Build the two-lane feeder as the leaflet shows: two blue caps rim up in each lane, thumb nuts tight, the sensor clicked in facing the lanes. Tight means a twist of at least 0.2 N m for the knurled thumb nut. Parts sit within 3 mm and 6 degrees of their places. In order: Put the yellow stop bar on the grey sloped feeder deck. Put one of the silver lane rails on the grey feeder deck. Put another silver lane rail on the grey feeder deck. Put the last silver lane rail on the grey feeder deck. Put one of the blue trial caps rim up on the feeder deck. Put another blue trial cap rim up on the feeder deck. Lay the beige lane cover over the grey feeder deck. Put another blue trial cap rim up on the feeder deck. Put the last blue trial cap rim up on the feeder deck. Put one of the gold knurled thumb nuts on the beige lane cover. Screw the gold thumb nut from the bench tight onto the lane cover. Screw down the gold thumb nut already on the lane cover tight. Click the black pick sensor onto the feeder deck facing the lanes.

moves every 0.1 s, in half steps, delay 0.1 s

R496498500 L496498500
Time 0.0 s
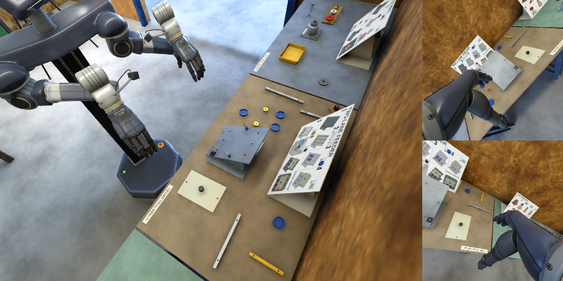C557 R425655348500600500565500424096t515488623i521606624m504606625r487607622l472604602e375658411 L457665438500600500435500576096t515512623i521394624m504394625r487393622l472396602e441677501

hold
Li501500500r500511501l500502501
Li502500500m501500500r500542494l502524507
Li502500500m502500500r502563467l506554496
Lr503551448l507561468
Lr502523457l505538455
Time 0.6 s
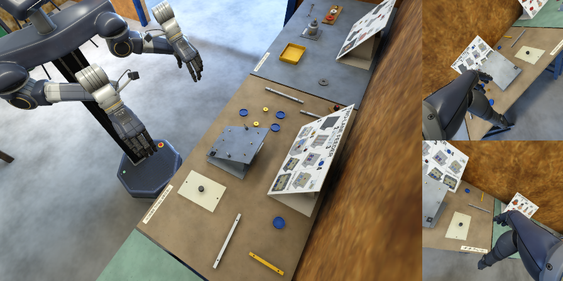C557 R425655348500600500565500424096t515488623i521606624m504606625r487607622l472604602e375658410 L457665438500600500435500576096t515512623i523395624m505394625r488450602l476438605e441677501

Ll501511465
Ll500500486
Lr500500498l500498495
L496500502r500500498l500499497
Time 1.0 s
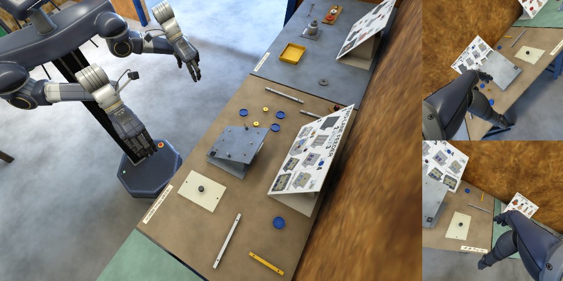C557 R425655348500600500565500424096t515488623i521606624m504606625r487607622l472604602e375658410 L457665438500600500435500576096t515512623i523394624m506394625r490461570l478462563e441677501

L498506506502500502500r500500498
L497514512504498504500r500500498l501500499
L499524518506496508500l501500499e483508521
L499536524507494512500e476510531
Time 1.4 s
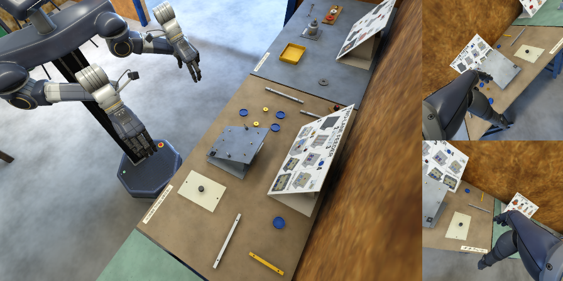C557 R425655348500600500565500424096t515488623i521606624m504606625r487607622l472604602e375658410 L457666439498600501434498575096t515512623i523394624m506394625r490461568l478461560e440678502

L496546532507494514500r500499499e468516534
L492556538509492519500e460520538
L486564543509492522500r500499499e452522540
L479570547509492524500e444524541
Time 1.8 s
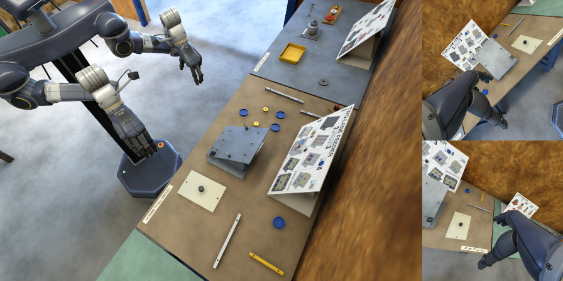C557 R425655348500600500565500424096t515488623i521606624m504606625r487607622l472604602e375658410 L456678447484598508431483571096t515512623i523394624m506394625r490460567l479461560e430682512

L473576549507490528500e436526541
L465580548504488532500e428526538
L456582546502490534500e422526534
L446582539498490536500e416526528
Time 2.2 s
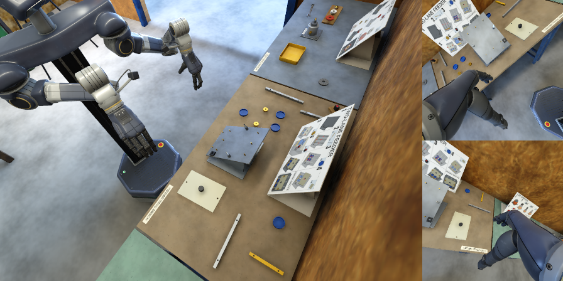C557 R425655348500600500565500424096t515488623i521606624m504606625r487607622l472604602e375658410 L449696458461592510432465564096t515512623i523394624m506394625r490460566l479461560e414688520

L436580533494490536500e413528519
L431576524492490536500e411528511
L425570512488488535500e412528501
L424562498484490533500e412528491
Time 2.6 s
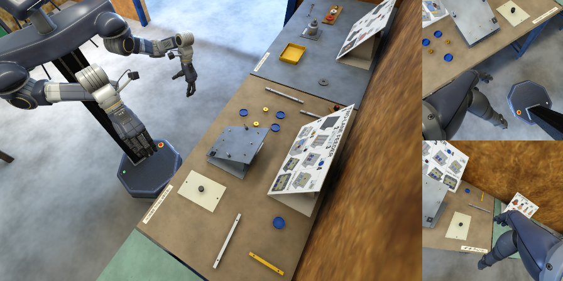C557 R425655348500600500565500424096t515488623i521606624m504606625r487607622l472604602e375658410 L434713464437578501439450562096t515512623i523394624m506394625r490460566l479461560e394695523

L425554486478490531500e417528484
L427544474476490529500e423526476
L434534464475490527500e429524470
L442526457473492523500e438522465
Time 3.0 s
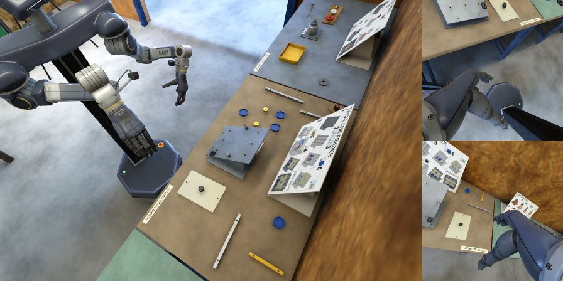C557 R425655348500600500565500424096t515488623i521606624m504606625r487607622l472604602e375658410 L418724459421559484447447566096t515512623i523394624m506394625r490460566l479461560e376701518

L448518453473492519500e444522459
L457510450473492515500e452522457
L467504448475492513500e460520458
L475498449475492511500e468518456
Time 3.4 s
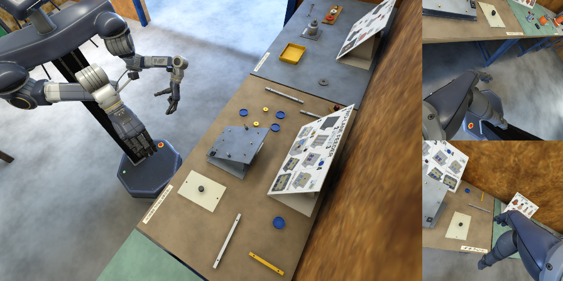C557 R425655348500600500565500424096t515488623i521606624m504606625r487607622l472604602e375658410 L407727448415543469450454573096t515512623i523394624m506394625r490460566l479461560e365705509

L480494453478494507500e474516459
L486492457480494505500e482514463
L492492464482496503500e486512469
L494492470486496501500e491510474
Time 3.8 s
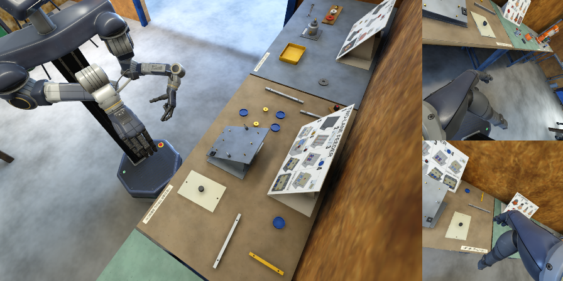C557 R425655348500600500565500424096t515488623i521606624m504606625r487607622l472604602e375658410 L404725438415533459449462577096t515512623i523394624m506394625r490460566l479461560e361708502

L497492476488496501500e493508478
L497494484492498500500e495504484
L497496490496498500500e499502490
hold
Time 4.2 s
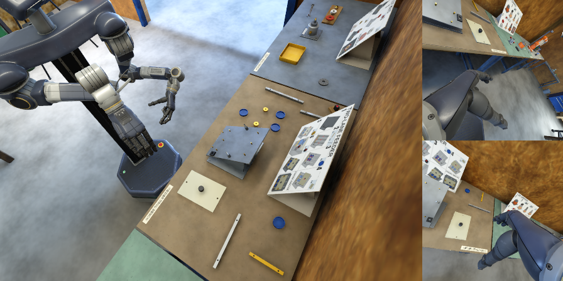C557 R425655348500600500565500424096t515488623i521606624m504606625r487607622l472604602e375658410 L403724432415528455447469579096t515512623i523394624m506394625r490460566l479461560e359709497

L498498500
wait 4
L496498500
L494498500
hold
